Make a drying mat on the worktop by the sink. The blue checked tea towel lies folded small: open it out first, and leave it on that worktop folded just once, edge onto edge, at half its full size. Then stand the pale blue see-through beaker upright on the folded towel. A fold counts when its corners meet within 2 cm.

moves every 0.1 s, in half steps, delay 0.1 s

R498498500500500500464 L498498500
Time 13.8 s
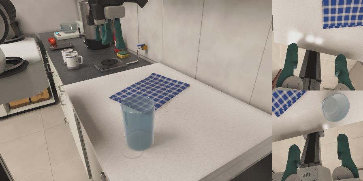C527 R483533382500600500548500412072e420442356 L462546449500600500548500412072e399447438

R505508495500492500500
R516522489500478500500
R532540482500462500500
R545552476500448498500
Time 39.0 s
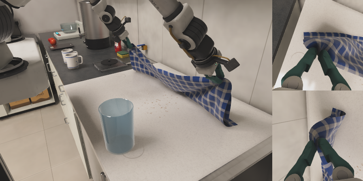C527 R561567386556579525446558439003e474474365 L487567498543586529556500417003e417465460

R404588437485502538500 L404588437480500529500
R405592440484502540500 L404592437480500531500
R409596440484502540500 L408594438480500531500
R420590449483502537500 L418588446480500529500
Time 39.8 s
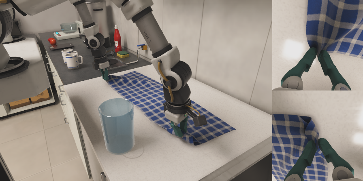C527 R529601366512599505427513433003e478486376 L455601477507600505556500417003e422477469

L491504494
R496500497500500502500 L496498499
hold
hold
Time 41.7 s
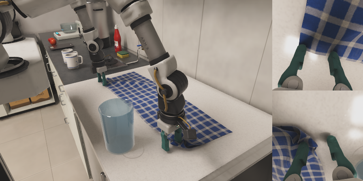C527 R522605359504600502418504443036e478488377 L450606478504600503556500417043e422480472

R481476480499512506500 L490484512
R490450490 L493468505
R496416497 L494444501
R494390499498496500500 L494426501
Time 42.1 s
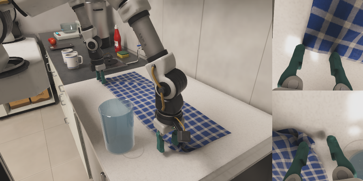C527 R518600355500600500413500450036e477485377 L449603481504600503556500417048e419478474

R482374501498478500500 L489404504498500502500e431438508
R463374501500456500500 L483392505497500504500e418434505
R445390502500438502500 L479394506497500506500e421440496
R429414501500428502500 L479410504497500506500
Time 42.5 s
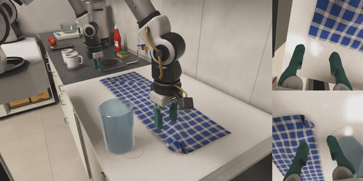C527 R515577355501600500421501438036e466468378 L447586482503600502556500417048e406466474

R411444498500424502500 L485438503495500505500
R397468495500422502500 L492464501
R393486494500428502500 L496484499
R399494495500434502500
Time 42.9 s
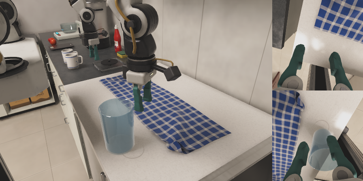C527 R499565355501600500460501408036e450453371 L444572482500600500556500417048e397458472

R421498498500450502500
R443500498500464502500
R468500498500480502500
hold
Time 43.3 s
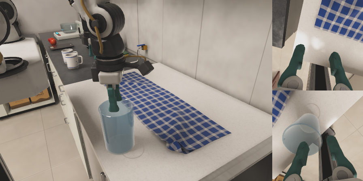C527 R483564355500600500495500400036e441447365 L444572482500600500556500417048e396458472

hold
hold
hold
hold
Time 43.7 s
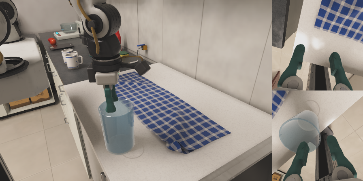C527 R481564354500600500498500400036e440446365 L444572482500600500556500417048e396458472

R498500498
R498500498
R498500498
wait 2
R514500503500490498482 L519506477500502500500
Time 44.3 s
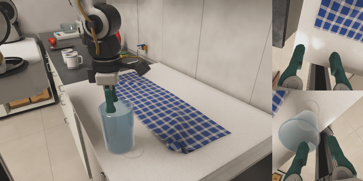C527 R481564354499600500498500400036e440447365 L444572482500600500556500417048e396458472

R531504508500478498500 L542516451500504500500
R553508512500466500500 L565526423
R565510512500458500500 L581532405500504500500
R573508514500452500500e547526519 L589534394500506500500
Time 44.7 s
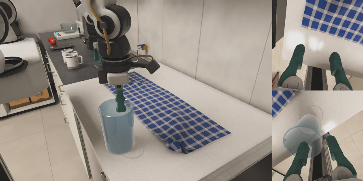C527 R489565356500600500515500401028e444448366 L453576472500600500554500416048e404461470

R570508515500452498500 L589536393500506498500
R570508517500452498500 L588534390500506498500
R570512517500452498500 L589536393500506498500e577562455
R574522518500450498500 L589538393e574570453
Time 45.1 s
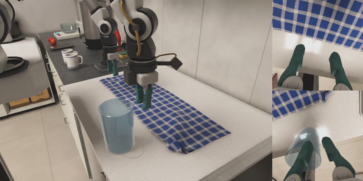C527 R504568359500600500546500411018e454454369 L472583451499600500551500414048e421469462

R574540520500450498500 L588542396500504498500e566576449
R573572526500454498500 L580548407
R566604529500462498500 L567552423
R555622531500468498500 L552552439
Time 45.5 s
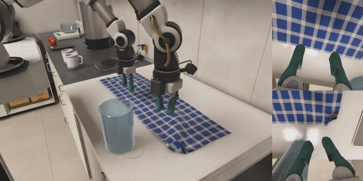C527 R518579364499600500572500431018e466464370 L489592431499600501549501413048e434484452

R544622526500474498500 L539550454498502498500
R526608513500484498500 L524552472
R509584496500492498500 L510552488
R495546473 L502536498
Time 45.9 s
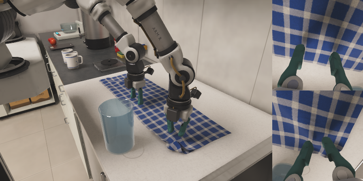C527 R527602367499600500582501443018e479485371 L496603423499600500548501412048e440498444

R490516453
R486500443
R488498443
R489498441
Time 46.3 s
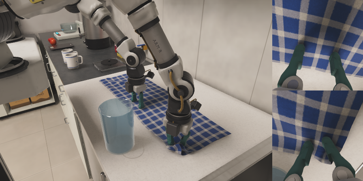C527 R525606358500600500583500444018e481489366 L497606422500600500548500412049e441502443

R489500441
R489500441
R488498443500500500518
R488496443
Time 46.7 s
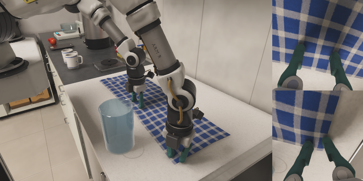C527 R523606347500600500583500444018e482488358 L497606422500600500548500412049e441502443

R487486449
R483456468e485464491
R478424490
R473398503
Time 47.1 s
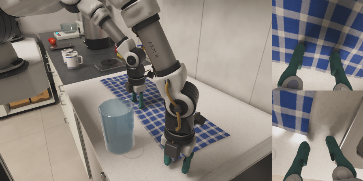C527 R521601338500600501583500444036e481485352 L497606422500600500548500412049e441502443

R471392505
R477408506
R483434505
R489464502
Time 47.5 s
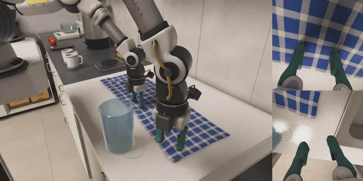C527 R516582339500600500583500444036e472469354 L497606422500600500548500412049e441502443

hold
R498496502
hold
hold
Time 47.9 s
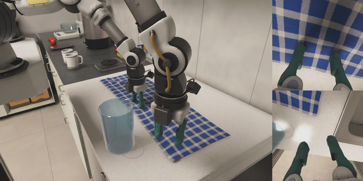C527 R516579339500600500583500444036e469466355 L497606422500600500548500412049e441502443

hold
hold
R497496504
hold
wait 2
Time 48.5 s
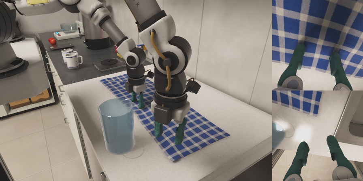C527 R515579339500600500583501444036e469466355 L497606422500600500548500412049e441502443

R483474513498502500500 L491472506
R467448526498506500500 L482438511
R448428541500508498500 L465404524
R437428545500510500500 L442394540
R437448541500508500500 L419404564e441390554
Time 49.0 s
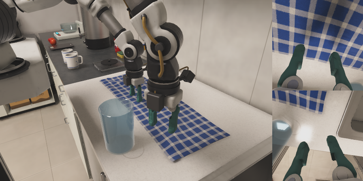C527 R511571343500600500581500441036e462459358 L494597424500600500548500412048e439492446

R446474537500506500500 L403424582e430402560
R453492534500506500500 L395438592e420412556
R457496535500506502500 L393442592e414418547
R458496531500506502500 L396446587
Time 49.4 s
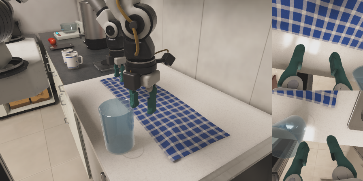C527 R500565351501600500578499437036e451451361 L477580438501600500548499412048e425471456

R461496525 L406452576
R468496518502504500500 L426462561
R477498514 L448474541
L471486523
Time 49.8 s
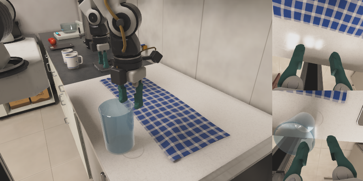C527 R493564356500600500576500435036e447449362 L459571453501600500548500412048e409458461

hold
hold
R498498500 L498498500
hold
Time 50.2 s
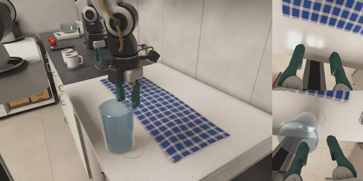C527 R492564357500600500575500434036e446449362 L456570456500600500548500412048e406457462

hold
hold
L496498501
hold
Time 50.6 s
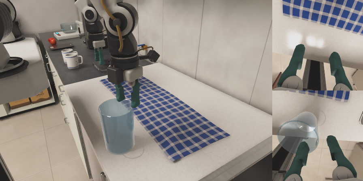C527 R491564357500600500575500434036e446448362 L456569456500600500548500412048e406457461

R496498497
hold
hold
hold
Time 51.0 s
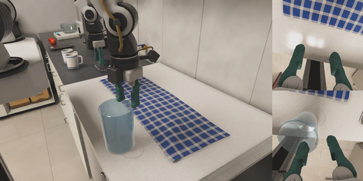C527 R491564357500600500575500434036e446448362 L455569456500600500548500412048e406457461

R497518504
R497540507
R495562507
R495570503
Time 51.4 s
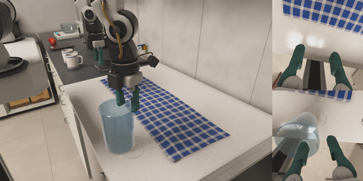C527 R491569358500600500575500434036e449450363 L455569456500600500548500412048e406457461

R496560501
R498540500
R498516500
hold
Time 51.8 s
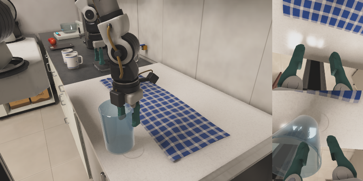C527 R491580358500600500575500434036e459457363 L456569456500600500548500412048e406456461

R496498501
R498498502500500500464
hold
hold
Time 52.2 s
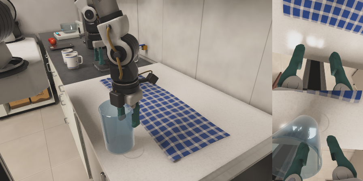C527 R491580358500600500575500434036e459457363 L455569456500600500548500412048e406457461

hold
hold
hold
hold
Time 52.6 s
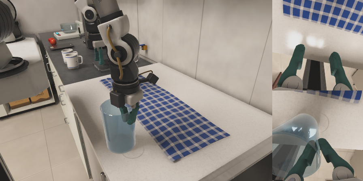C527 R491580358500600500575500434002e459457363 L455569456500600500548500412048e406457461

hold
R498468500
R499440504
R509426528500506500500
R520436559500510500500
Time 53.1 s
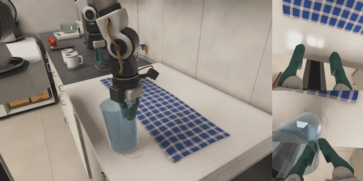C527 R491575358500600500575500434002e455454364 L456569456500600500548500412048e406457461

R531460587500514500500
R538484601500516500500
R539498605500518500500e511524559
R541498607500518500500
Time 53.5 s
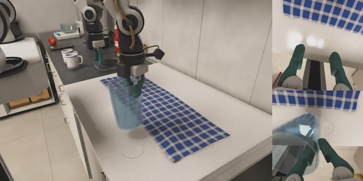C527 R497567373500600500569500428002e450452370 L455569456500600500548500412048e406457461

R539498607502518498500
R537498607502518498500
R537498605502518498500
R539500605502518500500
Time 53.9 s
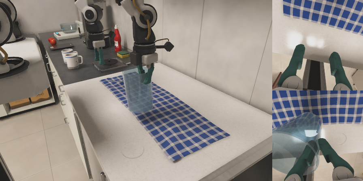C527 R505567394500600499560500420002e452458382 L455569456500600500548500412048e406456461

R535506596502516500500
R531516583502514498500
R520534555
R509550528502504498500
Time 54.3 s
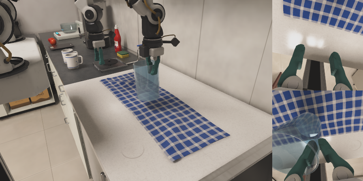C527 R513568414500600499550500413002e455467392 L455569456500600500548500412048e406456461

R503554507
R500548498
R499528496500500500500
R498510498
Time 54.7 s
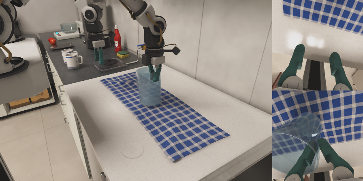C527 R514578418500600500548500413002e459474395 L455569456500600500548500412048e406456461

hold
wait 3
R500500498
hold
hold
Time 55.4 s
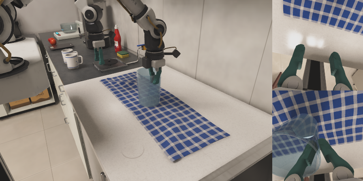C527 R514580418500600500548500413002e460475395 L455569456500600500548500412048e406456461

R498498498
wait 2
R498496498500500500526
R498492498
R498490500
R498490500
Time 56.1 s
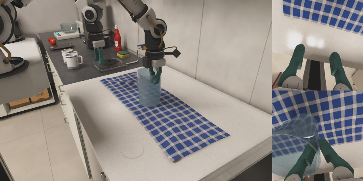C527 R514579417500600500549500413002e460475395 L455569456500600500548500412048e406456461

R498488500
R498480498502500498500
R498460500503500494500
R497438495505500493500
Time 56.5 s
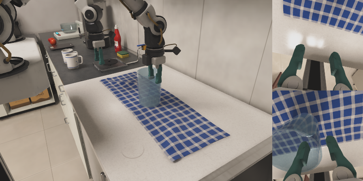C527 R514576417501600501549500413032e459473395 L455569456500600500548500412048e406456461

R491428470503500493500
R483432440
R472452409500500500500 L498498498
R467472394497500506500
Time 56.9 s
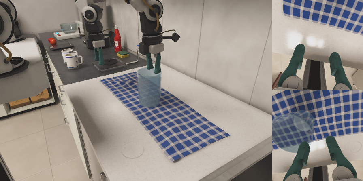C527 R512563410505600503548500413032e453463389 L455569456500600500548500412048e406456461

R466484386497500507500
R468488390495500507500
R472490409
R478492433497500504500
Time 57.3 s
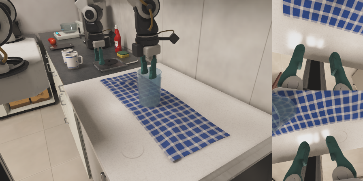C527 R506560389502600501548500412032e449455378 L456569456500600500548500412048e406457461

R486494465497500504500
R495498485
hold
hold
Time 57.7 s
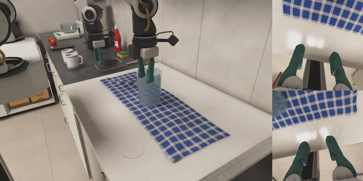C527 R504559383500600500548500412032e448453375 L455569456500600500548500412048e406457461

hold
R496498499
hold
hold
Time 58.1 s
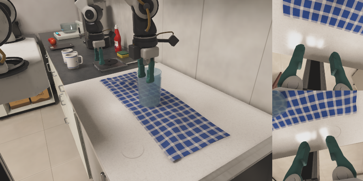C527 R504559383500600500548500412032e448453375 L456569456500600500548500412048e406457461

hold
hold
hold
hold
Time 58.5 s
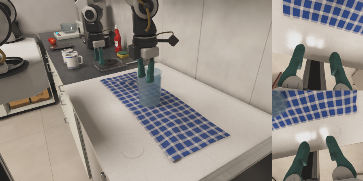C527 R504559383500600500548500412032e448453375 L456569456500600500548500412048e406457461

hold
hold
hold
hold
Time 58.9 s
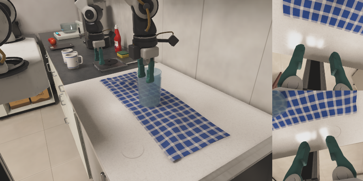C527 R504559383500600500548500412032e448453375 L455569456500600500548500412048e406457461

done
